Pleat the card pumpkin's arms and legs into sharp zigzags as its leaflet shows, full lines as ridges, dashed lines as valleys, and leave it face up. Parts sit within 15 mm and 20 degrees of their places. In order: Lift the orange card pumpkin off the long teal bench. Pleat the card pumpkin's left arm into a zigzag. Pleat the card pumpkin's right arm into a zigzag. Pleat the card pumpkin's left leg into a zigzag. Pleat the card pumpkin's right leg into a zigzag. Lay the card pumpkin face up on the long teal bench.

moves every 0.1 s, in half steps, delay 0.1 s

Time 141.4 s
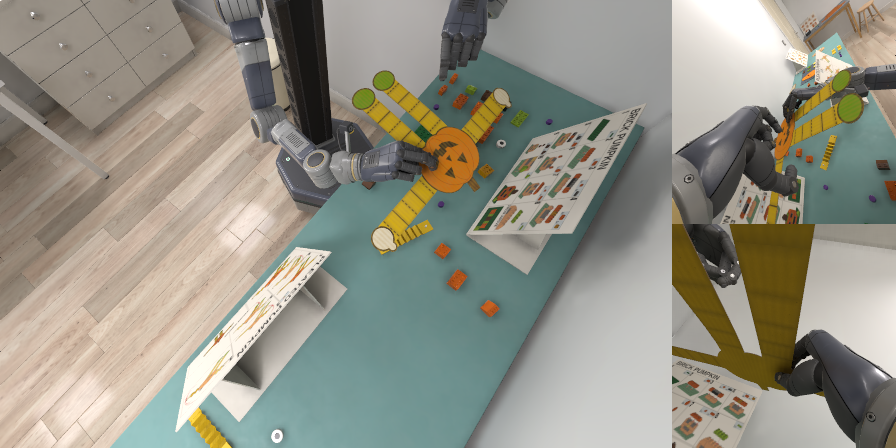C568 R542649344596527491525405482000t515540624i524550625m506550625r490541559l480538554e443692407 L549631387496595468528532591037t515489612i515418614m506457574r490460566l479461560e593646469

Lt502512510i503485510m499490532
Lt500518510i506481509m499462547
Lt497518505i506487504m501440538
Lt499511501m501455519
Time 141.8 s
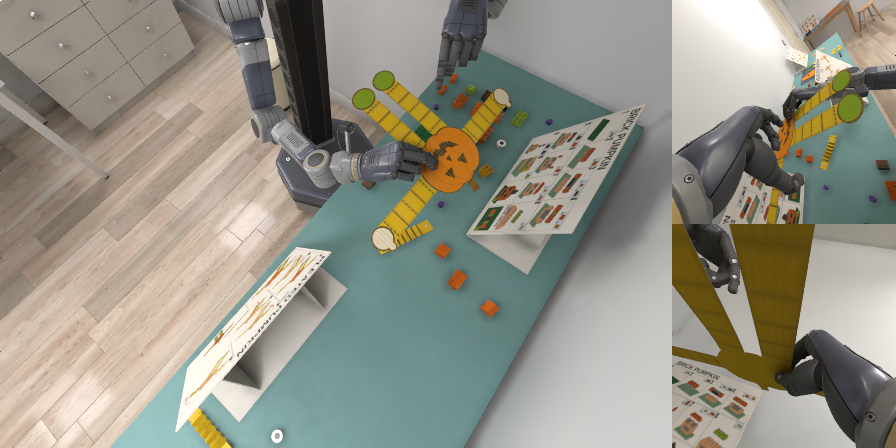C568 R542649344596527491525405482000t515540624i524550625m506550625r490541559l480538554e443692407 L549631387496595468528532591061t517501622i518402624m505447606r490460566l479461560e593646469

Li503497499m501473502
Lt501502500m501488500
Lm500492500
Li501499500
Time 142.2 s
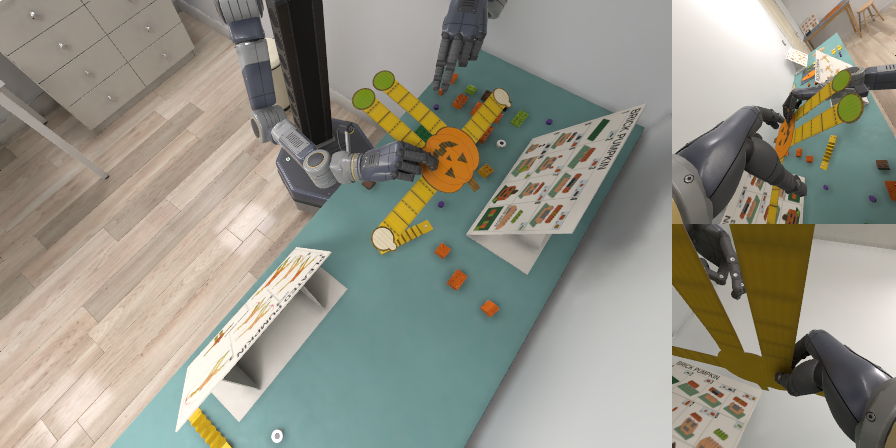C568 R542649344596527491525405482000t515540624i524550625m506550625r490541559l480538554e443692407 L549631387496595468528532591096t515512623i523394624m506396625r490460566l479461560e593646469

hold
R498498501500502500500 L503504501493496499500t500490502i500514502m500508500
R499498498497506499500 L510510498481490495500t500485502i500516502m500512500
R499498498497510497500 L518516497472486494500t500486501i500514501m500512500
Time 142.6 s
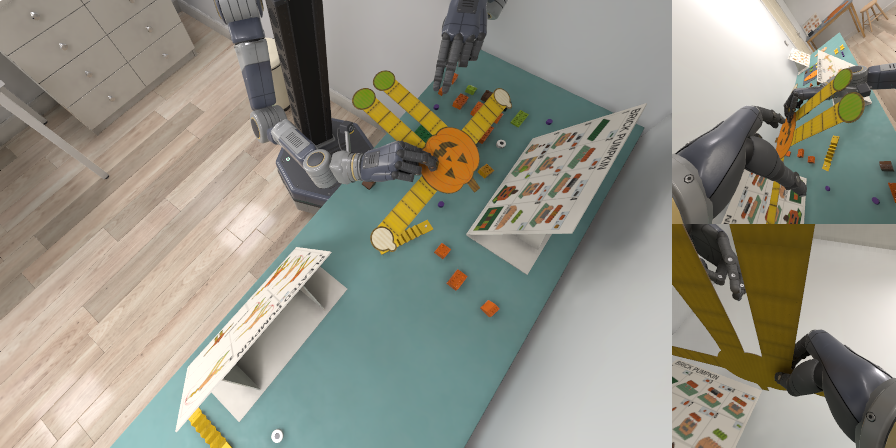C568 R541649344596527490525405482000t515540624i524550625m506550625r490541559l480538554e443692407 L549631387497594466527533590096t515511623i524397625m506395625r490460566l479461560e593647470

R499496498496512495500 L523518497469486493500i500510499m500512500
R501496497494512496500 L524518494469486493500i500510500m500512500
R501496497494514496500 L524518490468488496500i500511500m500512500
R500496496496514495500 L527518487468488496500t500499498i500505500m500512500e479570539
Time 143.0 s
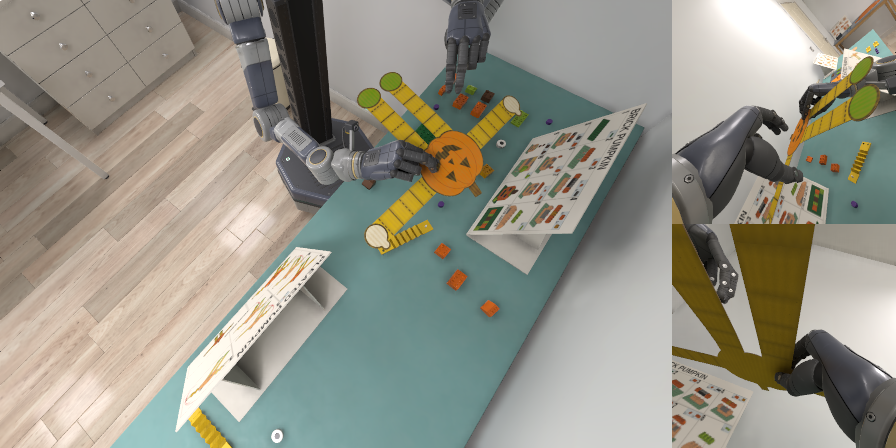C568 R542648342595523480520404483000t515540624i524550625m506550625r490541559l480538554e444693409 L555635384507583444519554582065t516496626i524416626m506414625r490460566l479461560e592659477

R502496495496516495500 L527518487468490496500t500491500i500505500m500505500
R503498497494516496500 L529518486466490497500t500489500i500503500m500505500
R502498495494516496500 L530518483466490497500t500489500i500503500
R502496495493516494500 L528518480467492499500t500498499i500503499m500504499
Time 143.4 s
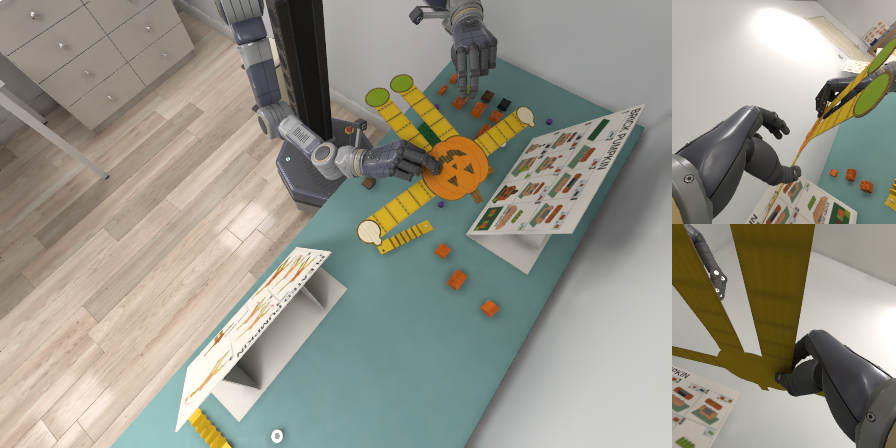C568 R543648340593519468515402485000t515540624i524550625m506550625r490541559l480538554e447695413 L562638380513566426515572568050t515488625i524423626m506422625r490460566l479461560e585675485

R502496495493516494500 L530518479466492501500t500488498i499508499m500508498r500500498l500500498
R502498495494516496500 L529518477466492501500t500498500i500501500m500501500r499500500l501500500
R502498495494516496500 L529516475466492501500t500489499i500504500m500503500r500500499l500500499
R505498496496516495500 L526516474467492503500t499503501i501496501m500495501r500500501l500500501
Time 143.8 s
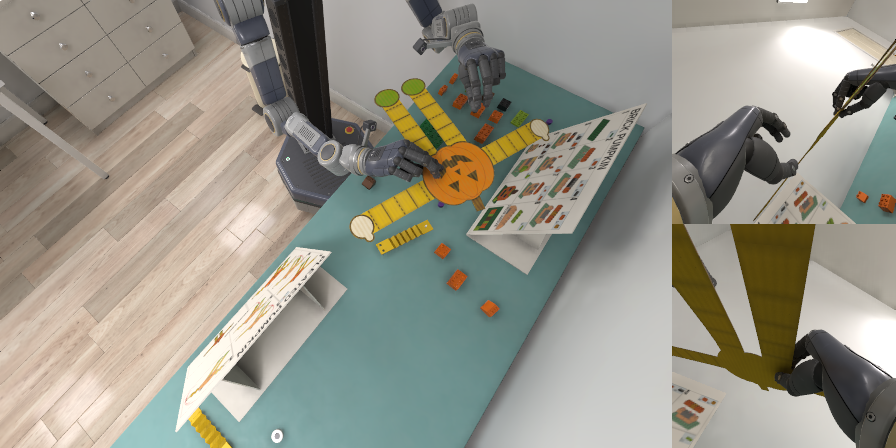C568 R543647339589515458511401488000t515540624i524550625m506550625r490541559l480538554e451696417 L568641375517549414512585551036t516480624i523428625m506428624r490460565l479461559e574689490

R505498496496516495500 L526516474467490505500i500497500
R503498497494514496500 L524514475466490508500
R502498495494514496500 L522514476466490508500
R502498495496512495500 L520514474468490507500t500501500
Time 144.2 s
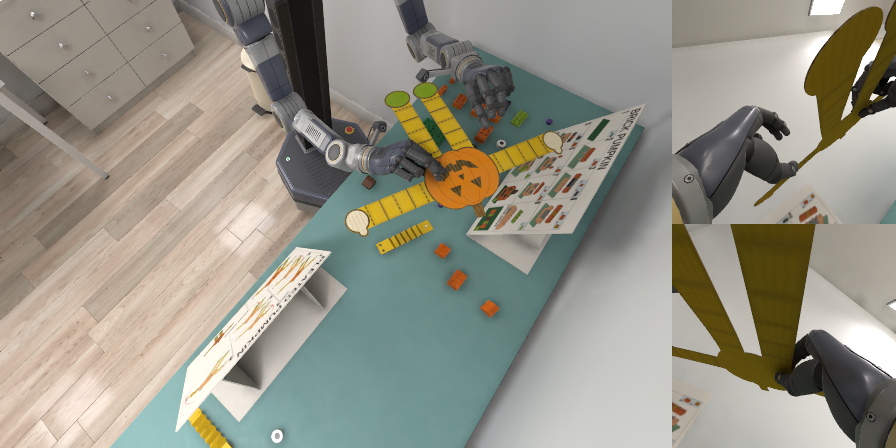C568 R544647337584510447506401490000t515540624i524550625m506550625r490541559l480538554e456697421 L575644369522527406505596529042t515482625i524424625m506424625r490460566l478461559e562697489

R503498497497510497500 L516514476471490508500
R502498499497508499500 L511510485477490507500
L506506493487494505500
hold
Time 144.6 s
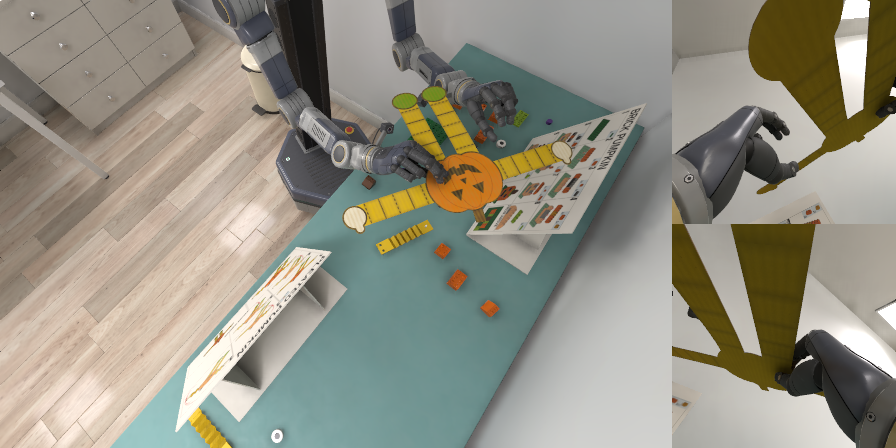C568 R545647335580507441504400493000t515540624i524550625m506550625r490541559l480538554e461697425 L579646363529508404498600507044t515482625i523424625m506423625r490460566l478461560e550701483

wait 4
R498498501
hold
R498496501
hold
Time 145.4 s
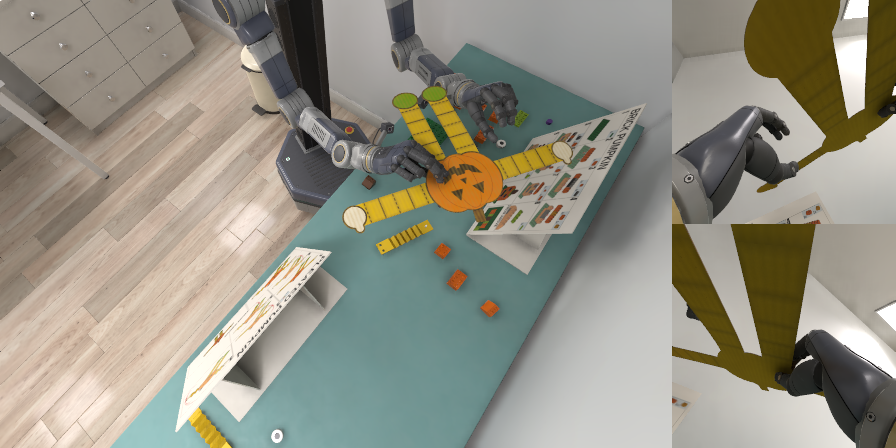C568 R545647335580507441503400493000t515540624i524550625m506550625r490541559l480538554e461697425 L579646363529507404497600506044t515482625i523424625m506423625r490460566l478461560e549701483

R498498501
hold
hold
L508506468500500504500t500494500i500504500m500505500
L517512437501500508500
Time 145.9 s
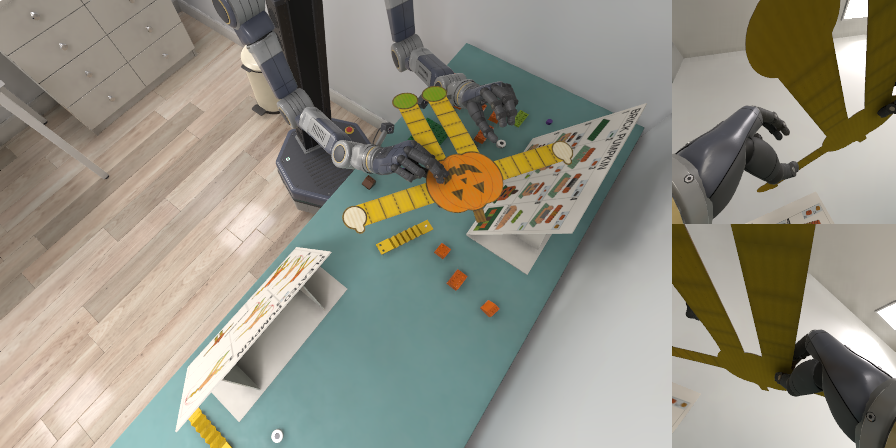C568 R545647335580507441503400493000t515540624i524550625m506550625r490541559l480538554e461697424 L579647363529507404497600506043t515482625i523424625m506424625r490460566l478461560e549701483

L516512430503500507500i500504500m500505500
L517510441502498506500t500495500i500504500m500505500
L514506451t500496500i500504500m500505500
L510504461501500502500t500496500i500504500m500505500
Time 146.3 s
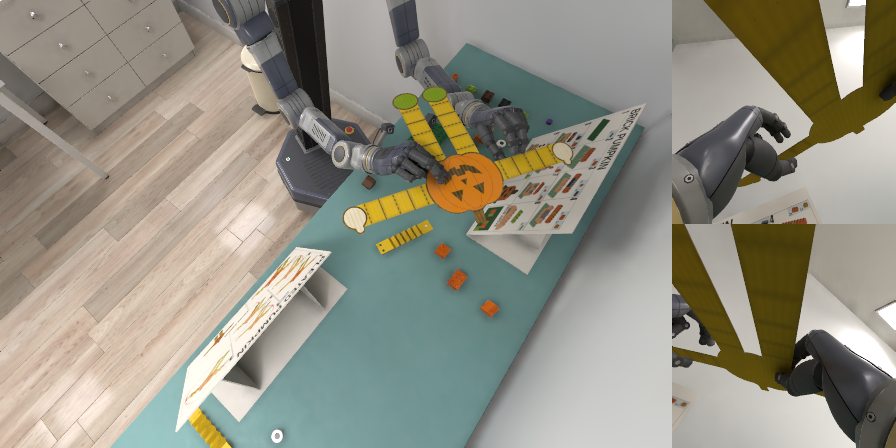C568 R545647335580507440503400493000t515540624i524550625m506550625r490541559l480538554e461697424 L584650348529510405492599508030t515476625i523430625m506430625r490460566l478461560e551696471

L506500478t500495500i500504500m500505500
Lt500495500i500504500m500505500
Lt500495500i500504500m500505500
Lt500495500i500504500m500505500
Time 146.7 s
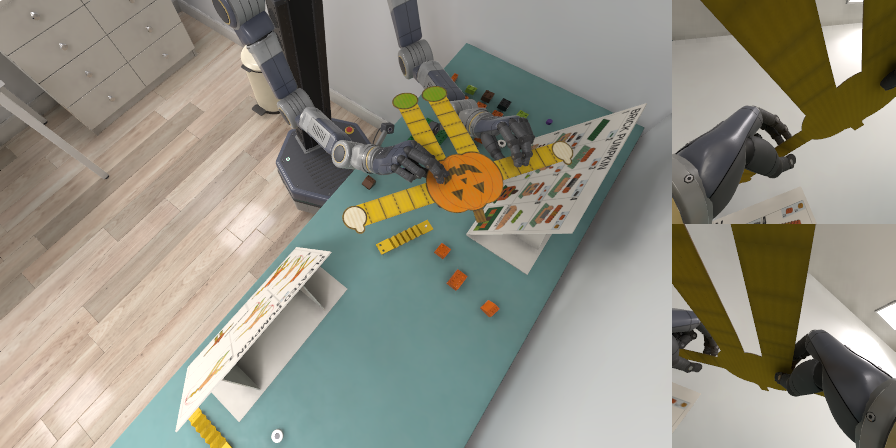C568 R545647335580507440503400493000t515540624i524550625m506550625r490541559l480538554e461697424 L585650343528510405491599508021t515471625i523434625m506436625r490460566l478461560e553693467

Lt500495500i500504500m500505500
Lt500495500i500504500m500505500
Lt500495500i500504500m500505500
Lt500495500i500505500m500505500
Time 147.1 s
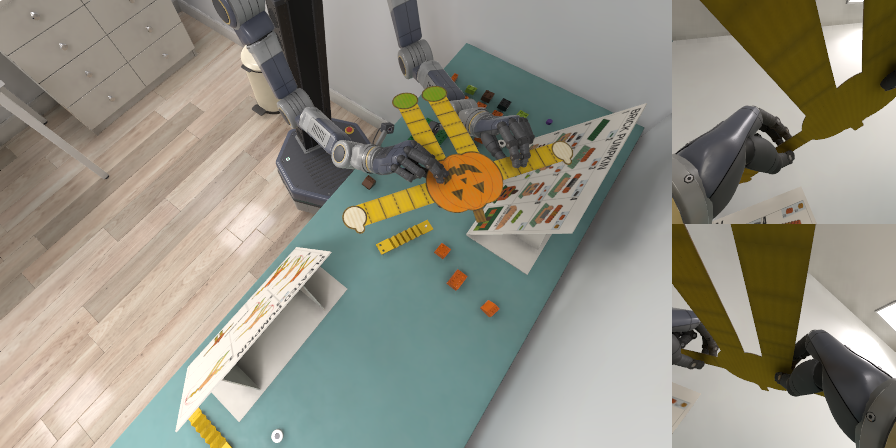C568 R545647335580507441503400493000t515540624i524550625m506550625r490541559l480538554e461697424 L585650343528510405491599508008t515464625i523439625m506443625r490460566l478461560e552693467

Lt500495500i500505500m500505500
Lt500495500i500505500m500505500
Li500505500
Lt500499499i500505500m500500499
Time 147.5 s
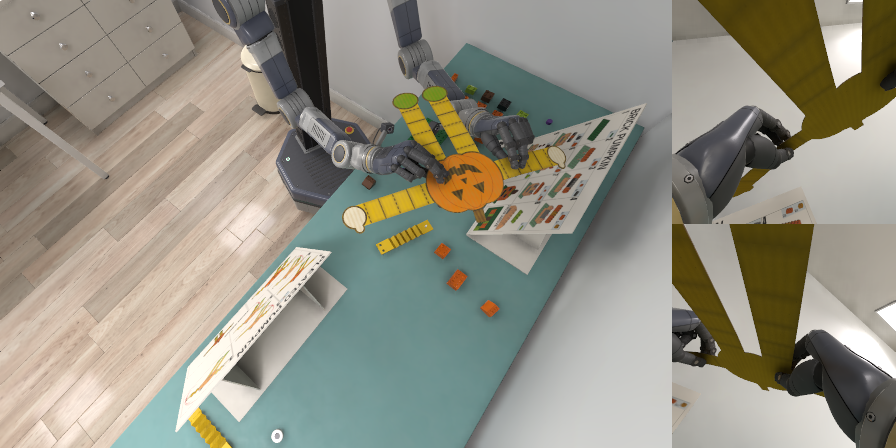C568 R545647335580507441503400493000t515540624i524550625m506550625r490541559l480538554e461697424 L585650343528510405491599508000t515460625i524445625m506448626r490460566l478461560e552693467

L498496501t501491497i499503499m500504498
L496494502t502478491i498507496m499510494r500499498l501499498
L496492500t504468484i497512493m499515491r500500497
L494492500t504468483i497514493m499515491l501499497
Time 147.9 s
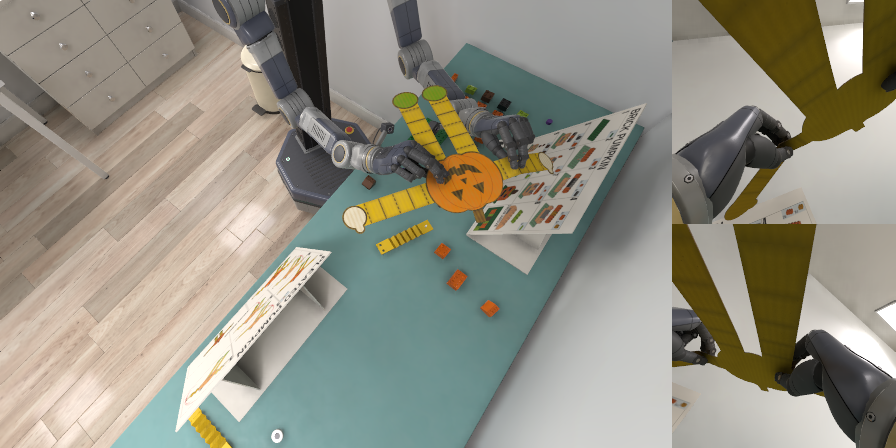C568 R545647335580507440503400493000t515540624i524550625m506550625r490541559l480538554e461697424 L585649343528510405491599508000t515457624i523447625m506449625r490459565l479461559e552693467

L496494502i497515493r500500497
L498496501t503472485r500500497l500500498
Ll500500498
Lm500512493r500500497l500500498
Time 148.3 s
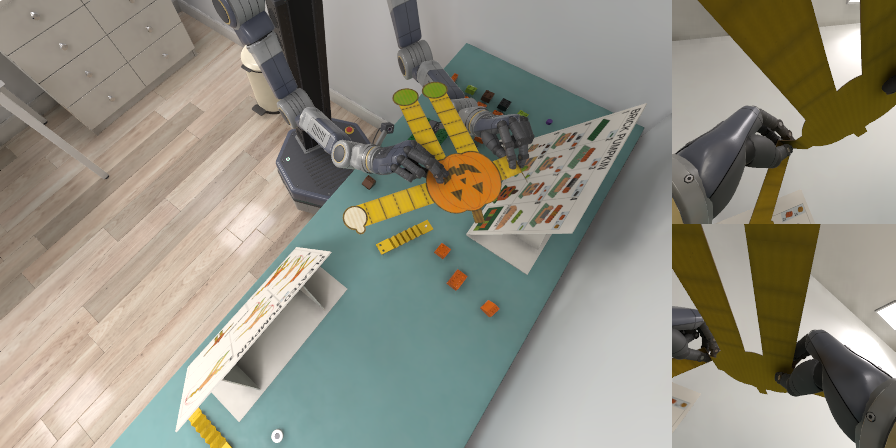C568 R545647335580507441503400493000t515540624i524550626m506550625r490541559l480538554e461697424 L584648343528510405491599508000t517454623i527448624m505451624r490460561l479460556e552693466

hold
Lt501473485i493514493r500499497l500499498
hold
Lt500486494i496508497m500506497r500500499l500500499
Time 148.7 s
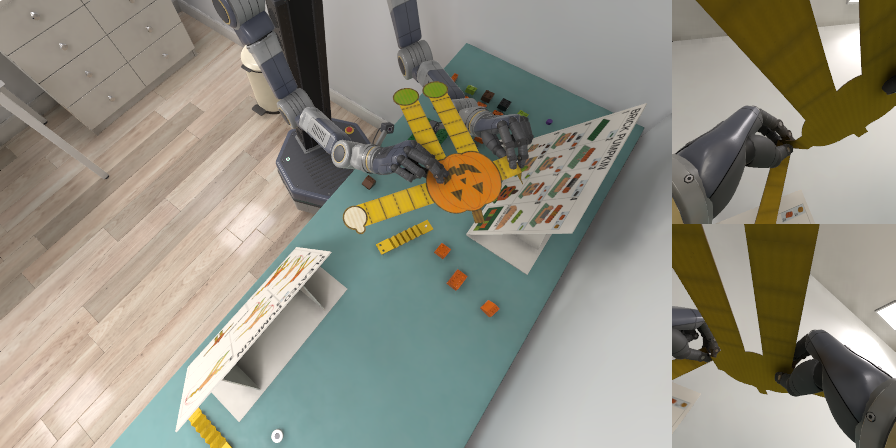C568 R545647335580507441503400493000t515540624i524550626m506550625r490541559l480538554e461697424 L584648343529510405491599508000t517454623i524447625m506452624r490459558l478459553e552693466

Lt501500500i503502499m500499500r500501501l500501501
Lt500502500i504501499m500498500
L497498503t500503500i502499499m500496500
Lt500503500i501497500m500496500
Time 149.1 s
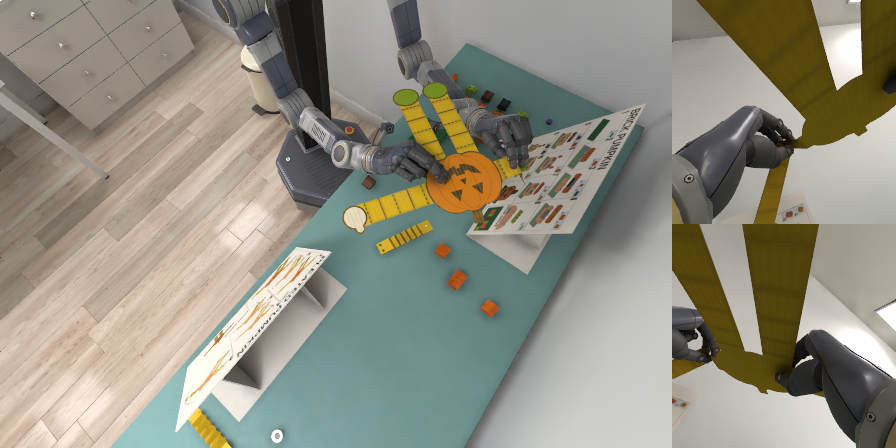C568 R545647335580507440503400493000t515540624i524550626m506550625r490541559l480538554e461697424 L585649343528510405491599508000t518456624i527446625m506450624r490460559l478460554e552693466

Lt499509500i501493500m500491500r500500502l501500502
Lt498510500i499494501m500489501r500500503l501501502
Lm500492501r500500503l501501503
Lt499504501i497499501l500501503
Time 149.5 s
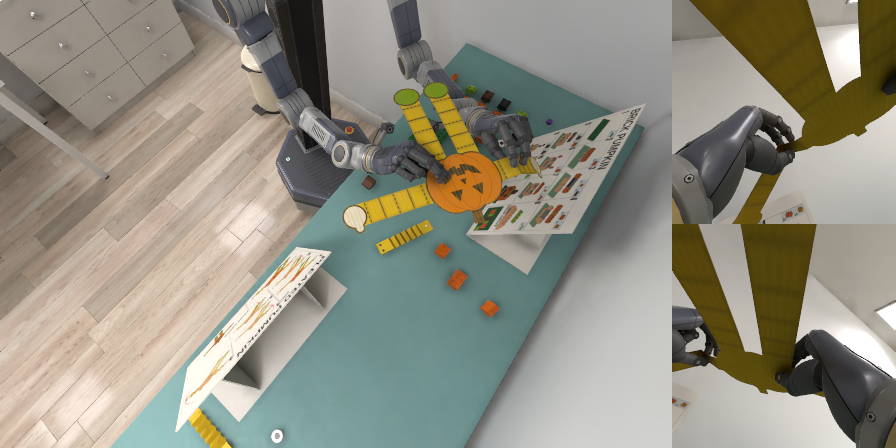C568 R545647335580507441503400493000t515540624i524550626m506550625r490541559l480538554e461697424 L584649343528510405491599508010t516465624i527439625m506440624r490460561l479461556e552693466

Lm501500500r500500502l500500502
L509502505498500505500i498500500r500500502l500500502
L524508512495498513500r500500502
L536514518492498518500r500500502
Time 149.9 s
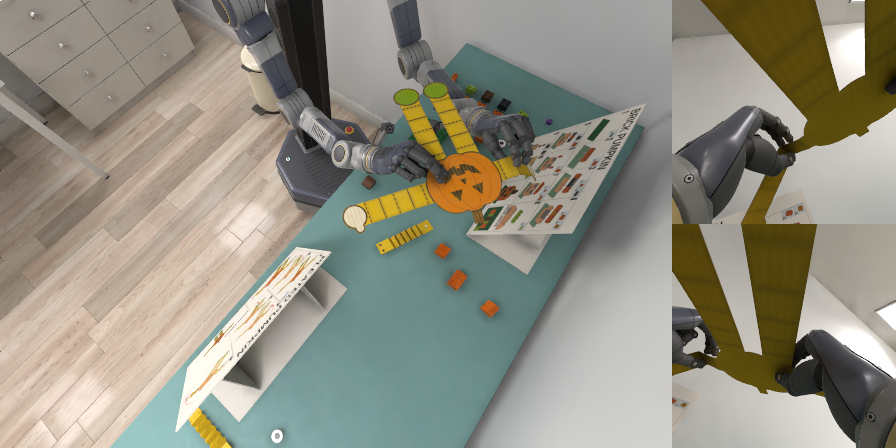C568 R545647335580507441503400493000t515540624i524550626m506550625r490541559l480538554e461697424 L586649344528510405488599507014t516468625i524439625m507438625r490460564l479461558e552693466

L538514519491498521500t499500500l500500501
L540514518492496523500
L535514516493498520500r500499501
L524510512495498515500
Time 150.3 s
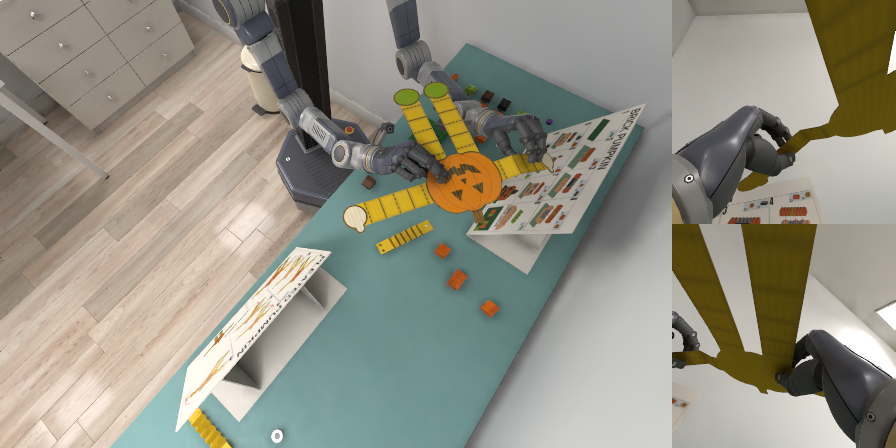C568 R545647335580507441503400493000t515540624i524550626m506550625r490541559l480538554e461697424 L594652347528509405472596501014t515468625i524439625m507438625r490460565l479461559e551694467

L515504509497498508500
L503500503499500503500
hold
hold
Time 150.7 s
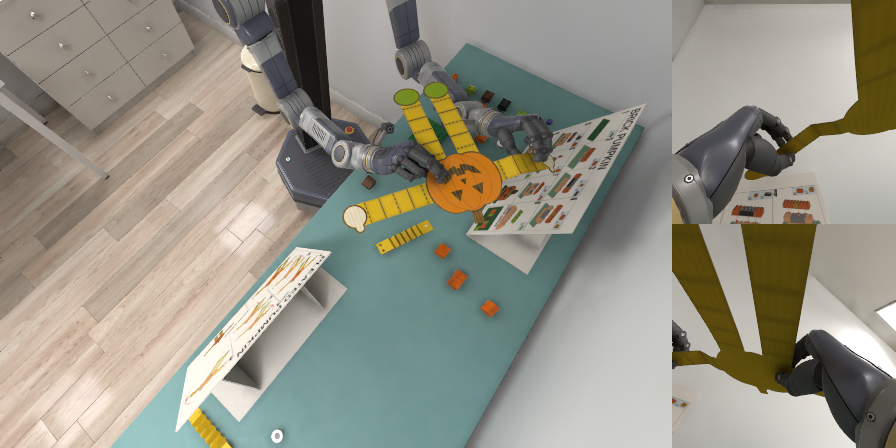C568 R545647335580507441503400493000t515540624i524550626m506550625r490541559l480538554e461697424 L598654348528509405467594499014t515468625i524439625m507438625r491459566l479461560e551694468

L497498503
hold
hold
L496502502504500505500t500494500i500505500m500504501
L494506502510500509500
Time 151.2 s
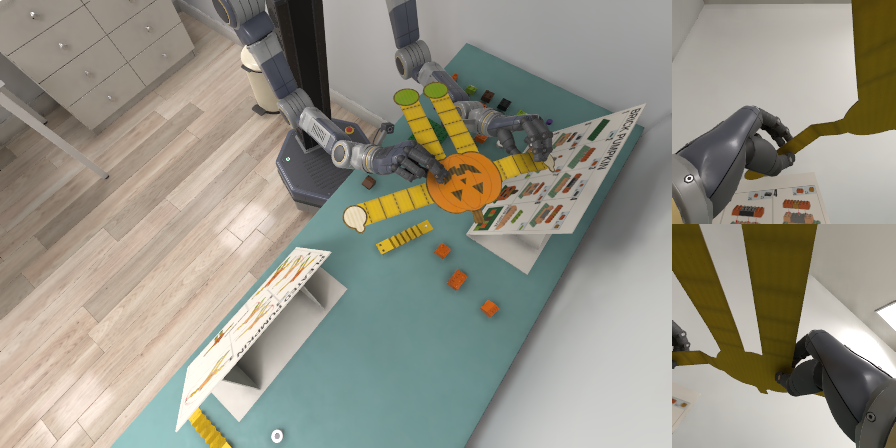C568 R545647335580507441503400493000t515540624i524550626m506550625r490541559l480538554e461697424 L598654348528509405467594499014t515468625i524439625m507438625r491459566l479461560e551694468

L495504504t500494500i500505500m500505500
L495500504503500501500t500494500i500506500m500506500
Lt500495500i500505500m500506500
Lt500495500i500505500m500506500
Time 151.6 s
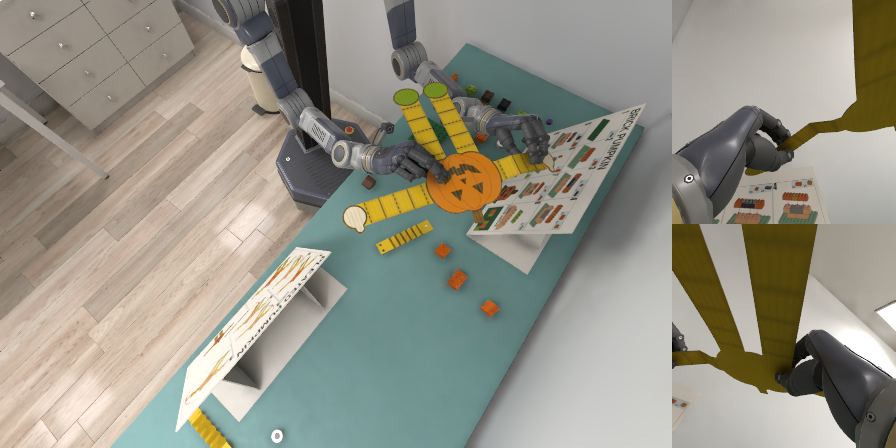C568 R545647335580507441503400493000t515540624i524550626m506550625r490541559l480538554e461697424 L597655349528514405463593503002t515461625i524445626m507444625r491459566l479461560e548695468

Lt501487495i498506497m499504497r500500499l500500499
Lt503475488i497511494m499509493r499500497l501500497
Lt505466481i496515492m498513491
Lt505469483r500500497
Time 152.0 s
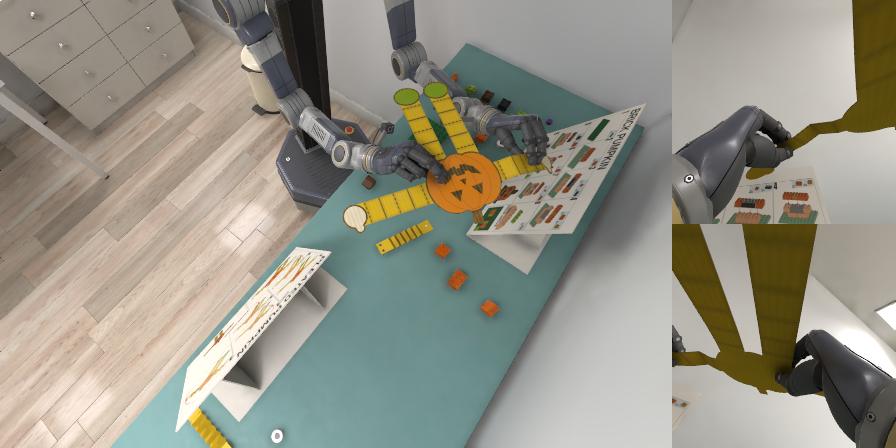C568 R545647335580507440503400493000t515540624i524550626m506550625r490541559l480538554e461697424 L597655349528515405463593503000t515459625i524447626m507447625r491459566l479461559e548696468

L493492499502502495500t504473486i495514494r500500497l501500497
L488486496504502490500t502480491i494509496m496511494
L487484495505502485500r500500497
L485484495506504482500r500500497l500500498
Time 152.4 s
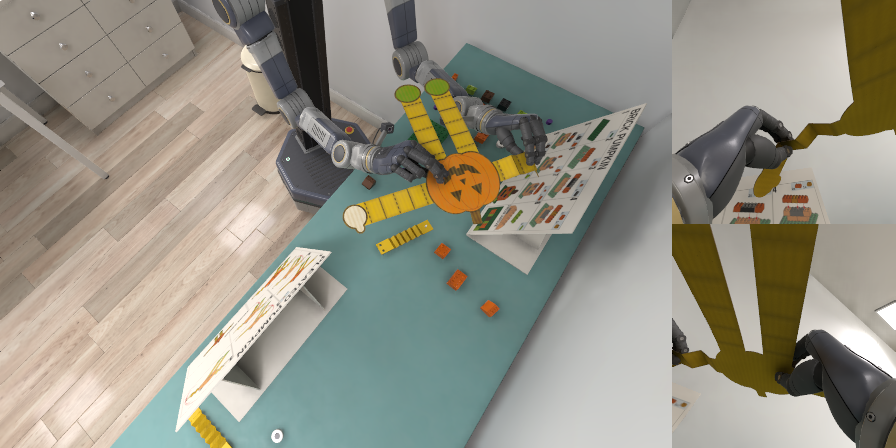C568 R545647335580507441503400493000t515540624i524550626m506550625r490541559l480538554e461697424 L596654348528515405467594505000t515456624i525448625m508446625r490460561l479461555e549695468

L485484495508506477500t505480491l500500498
L485484495509506475500
L485486495510506472500i497510496m500510495r500499498l500499499
L485486495510506472500
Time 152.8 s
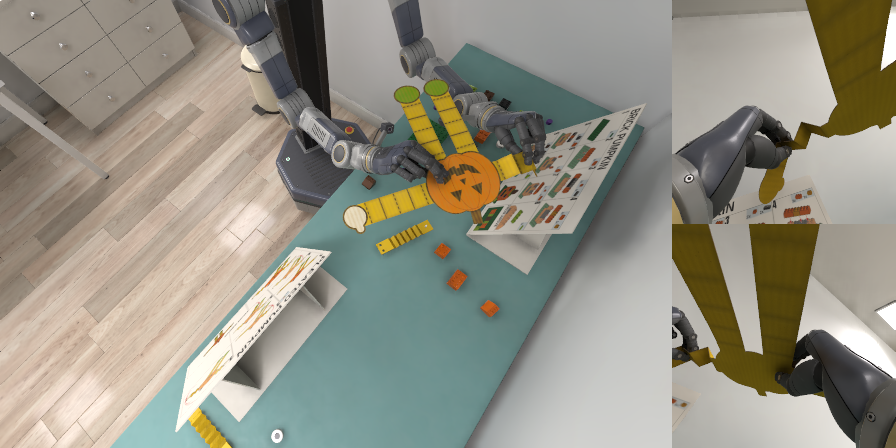C568 R545647335580507441503400493000t515540624i524550626m506550625r490541559l480538554e461697424 L593651347527516405481598510000t514456623i524448625m505447624r490460559l479461553e555693469

L483490496510506472500
L483492496509506475500t504480491i498511495r499499499l500499499
L484496498507504480500
L486500497506502482500
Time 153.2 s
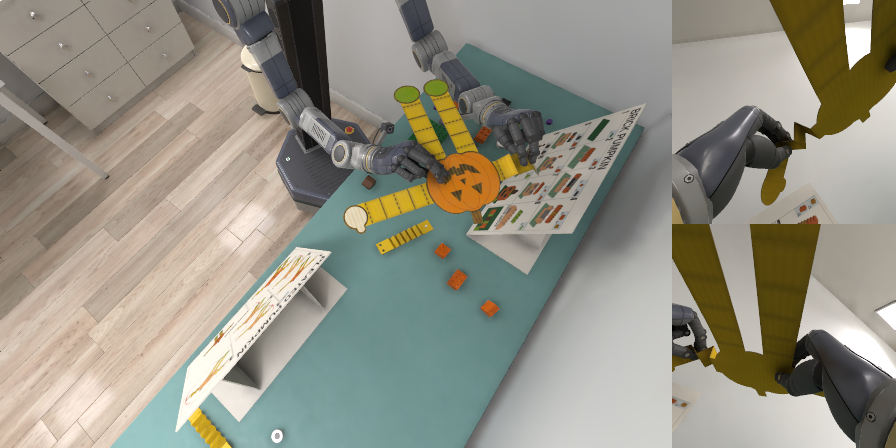C568 R545647335580507441503400493000t515540624i524550626m506550625r490541559l480538554e461697424 L590649345527517405504598519000t514456623i523448625m505448624r490459557l479460552e564689471

L487508499504502488500r500499499l500499499
L492510501502502495500
L494508502
hold
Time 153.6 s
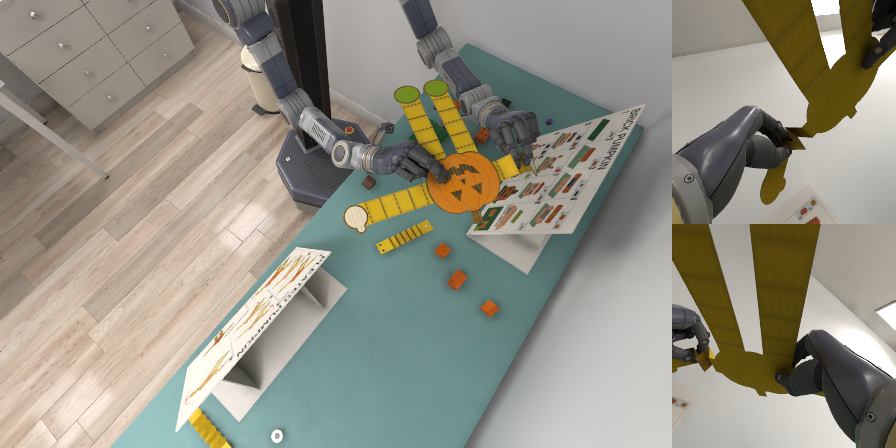C568 R545647335580507441504400493000t515540624i524550626m506550625r490541559l480538554e461697424 L588651345527518405513597522000t514456623i524448625m505448624r490458556l478458551e567688473

hold
hold
L503496503497498508500t502490496i498505498m500505498
L509494505492496518500t499500500i500501500m500501500
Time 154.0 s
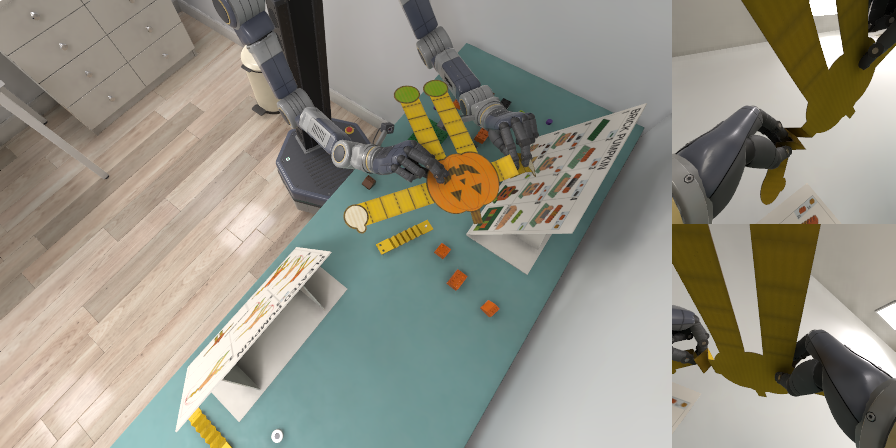C568 R545647335580507441504400493000t515540624i524550626m506550625r490541559l480538554e461697424 L588651345527518405512597522000t514456623i524448625m505448624r490458556l478458551e567688473

L511496506491496525500t500502500i500499500m500498500
L511500506491494525500t500502500i500497500m500497500
L509502507490494528500t500503500i500496500m500496500
L508506508489494531500t501509500i500491500m500492500r500501502l500501501
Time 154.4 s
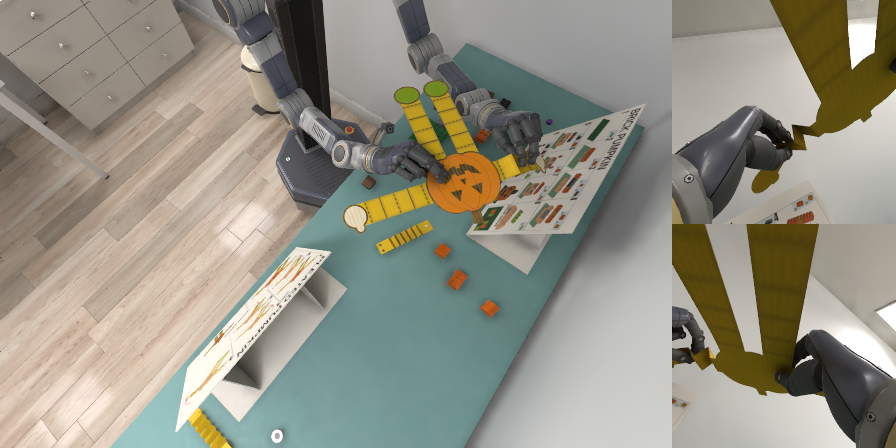C568 R545647335580507441503400493000t515540624i524550626m506550625r490541559l480538554e461697424 L591651346527517405494599515000t514459624i524446625m505445625r490458556l478458551e560692470

L508508508489494531500t501511500i500491500m500490500r500503503l501502505
L508510508491494530500m501493500r500501506l500501504
L509512507491494530500r500501504l501502504
L512512508488494529500r500500503l501501504
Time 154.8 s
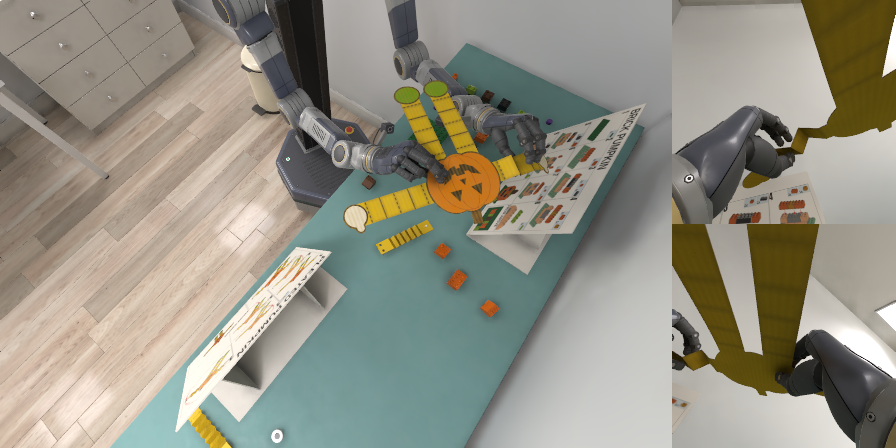C568 R545647335580507441503400493000t515540624i524550626m506550625r490541559l480538554e461697424 L593653347527516405470595507018t515469624i524437625m505436625r490460560l478460555e550695468

L515516511490494528500r500500502l501501504
L521518513491494525500t500501501m500500501r500500502
L526520515492496523500r500500502
L528522516493496520500i500499500r500500502l500500501
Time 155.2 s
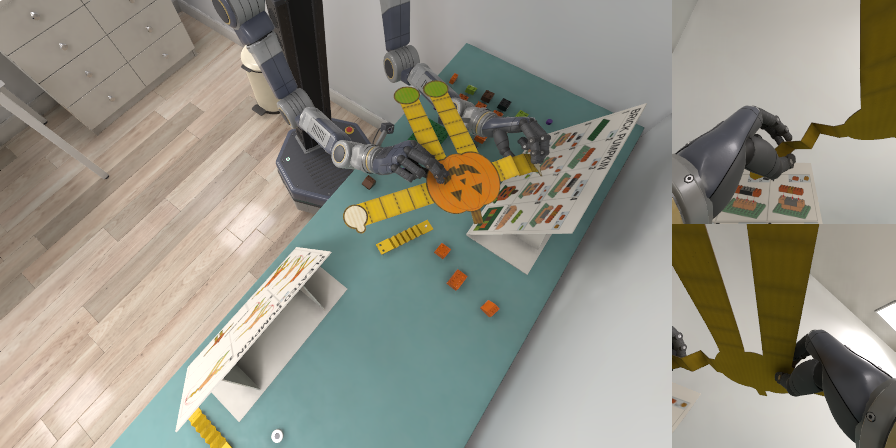C568 R545647335580507441503400493000t515540624i524550626m506550625r490541559l480538554e461697424 L597657349528514405451587498019t515471624i524437625m506436625r490460563l479461559e542696466

L528522516494496518500r500500502
L526520515494496518500r500500502
L518514512496498510500
L507506506498500505500
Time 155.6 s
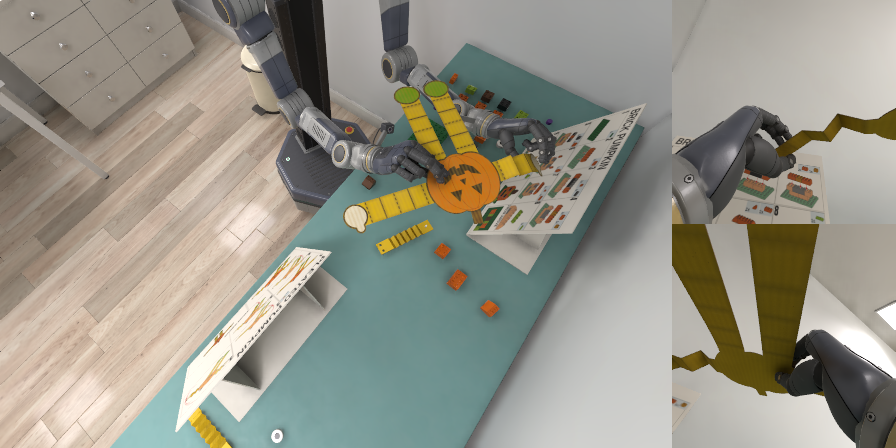C568 R545647335580507441503400493000t515540624i524550626m506550625r490541559l480538554e461697424 L603662352528513405440580493020t515471625i524436625m506436626r490460566l479461559e540697466

hold
hold
hold
hold
L497496503502498506500t500494500i500504501m500506500
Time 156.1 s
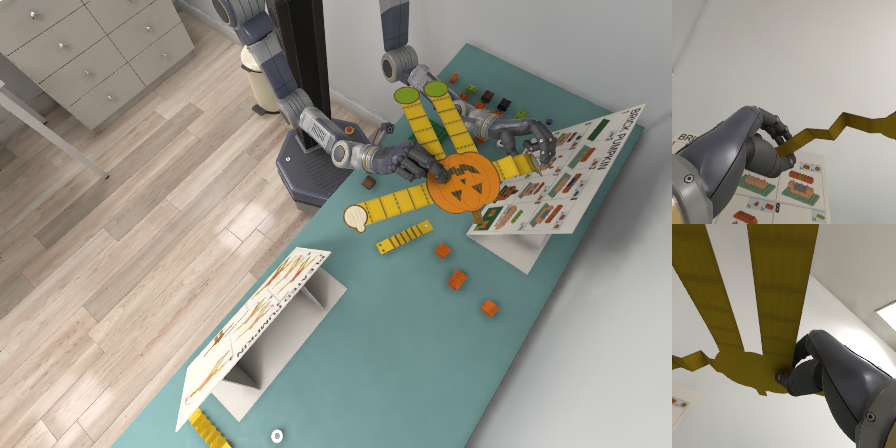C568 R545647335580507441503400493000t515540624i524550626m506550625r490541559l480538554e461697424 L604662352528513405439579493020t515471625i524436625m506436626r490460566l479461559e541697466

L496496506503496512500
L493498505t500494500i500505500m500506500
Lt500494499i500507499m500506499
Lt500494500i500507500m500506500
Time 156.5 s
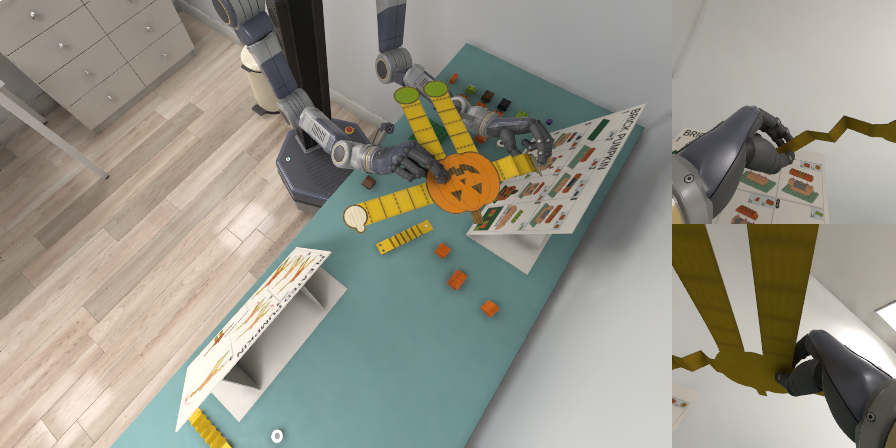C568 R545647335580507441503400493000t515540624i524550626m506550625r490541559l480538554e461697424 L603662353529516406435576493009t515465625i524440626m506442626r490460566l479461559e536697464

Lm500506500
Lt500496500i500506500m500505500
L494496500t501494498i499504498m500503498
L481490495501500497500t502482492i498509496m500507495r500500498l500499498
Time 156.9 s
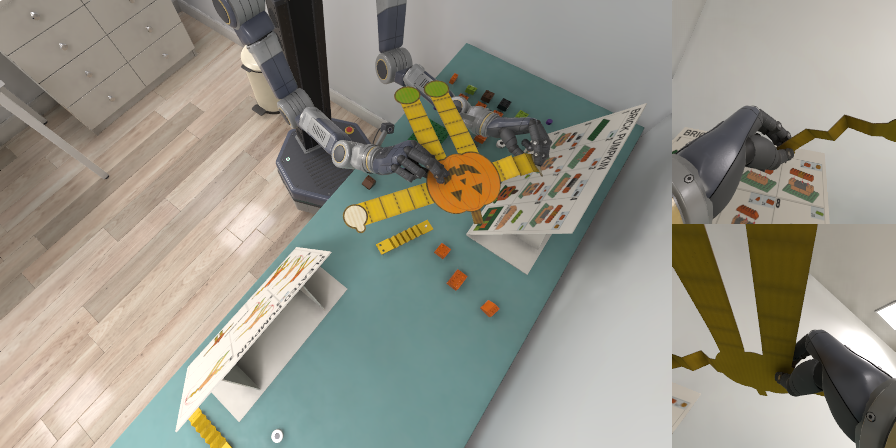C568 R545647335580507441503400493000t515540624i524550626m506550625r490541559l480538554e461697424 L603662353529516406435576493000t515461625i524446626m506447626r490460566l479461559e536697465

L469486489502500495500t504470485i496513493m499512492r500500497l501500497
L467484488505502487500t504468483i496515493m499514491l501499497
L471482488507504480500m498515491r500500497l501499497
L477482492509506475500i497516493r500500497
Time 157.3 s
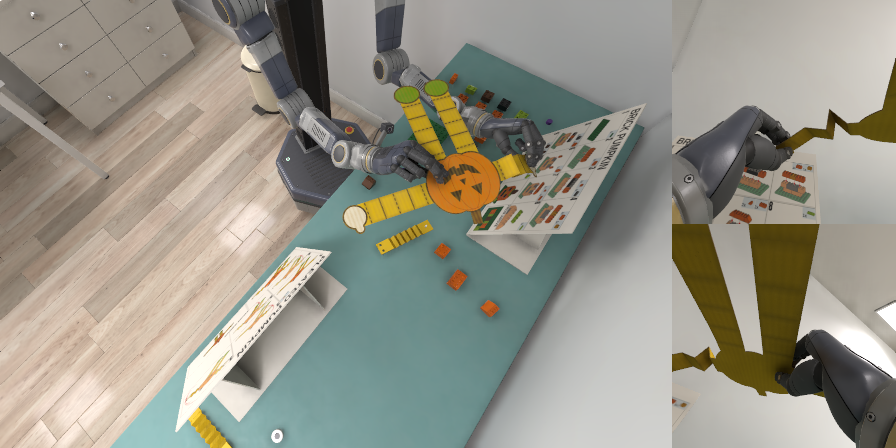C568 R545647335580507440503400493000t515540624i524550626m506550625r490541559l480538554e461697424 L597660350529517406441580496000t514458624i522447625m505448624r490460563l479461557e534696463

L482484494510508472500l500500498
L485484495511508469500r500500497l500500498
L487484495511506469500
L487484495510508468500i501517492m498514493r500499497l500499498
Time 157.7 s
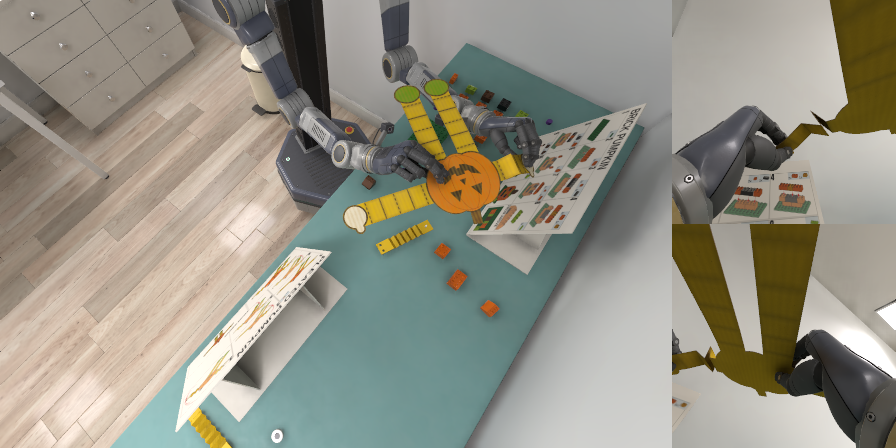C568 R545647335580507441503400493000t515540624i524550626m506550625r490541559l480538554e461697424 L594657349528518406457590504000t515458624i518447625m506449624r490460560l479460554e541697466

L490486496510508468500
L492486497511508469500
L490486496511508469500t502469484i493511495m496515491r500499498l500499498
L488486496510508468500
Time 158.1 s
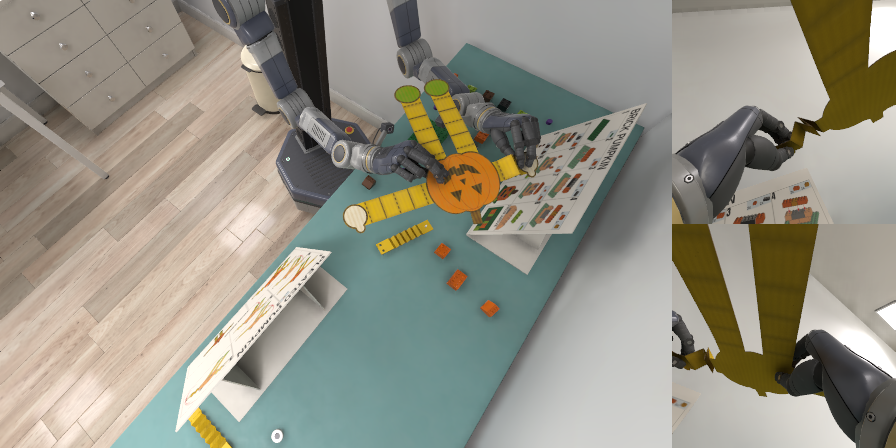C568 R545647335580507441504400493000t515540624i524550626m506550625r490541559l480538554e461697424 L592654347528519406483597515000t516459624i528450624m509448625r490459558l479459552e552695469

L488486496510508468500
L488486496510508468500i496514494r499498499
L485488495511508469500
L482490494511506469500t504470484i498516492
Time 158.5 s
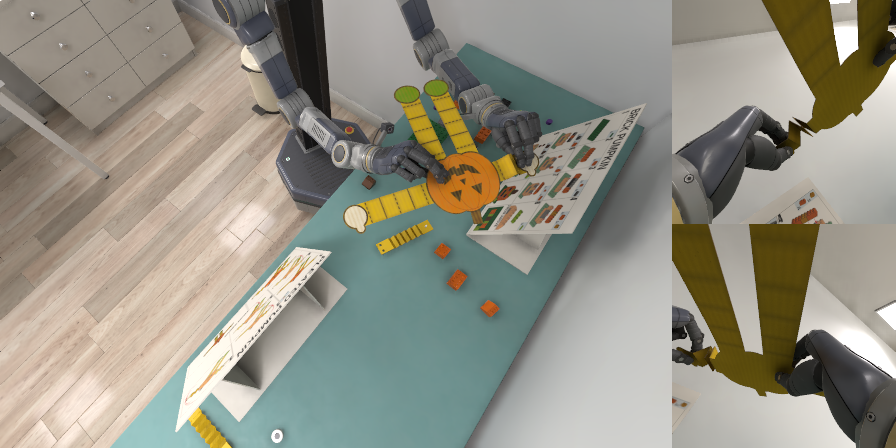C568 R545647335580507441503400493000t515540624i524550626m506550625r490541559l480538554e461697424 L590651346528520406508597523000t515458624i522447625m507448625r490458556l478458551e565690473

L482492494512506471500
L481498497511506474500
L481502497509506479500i494509496
L482504499506504482500
